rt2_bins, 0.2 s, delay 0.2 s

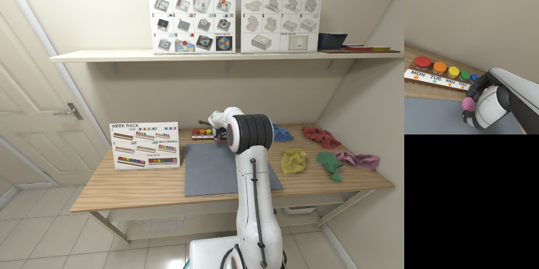R 788 -38 67, 0 0 -100, 88 -47 0, 37, tips 21 35 176, 33 93 178, 9 93 178, -14 58 83, -30 58 75. Base. Camera 27 149 736, 77 -7 -63, -9 -100 0

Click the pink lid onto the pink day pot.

0 145 103 136 128 128 136 214 128 128 128 128 128 128 128 128 128 128 129 127 128 129 128 128 128 128
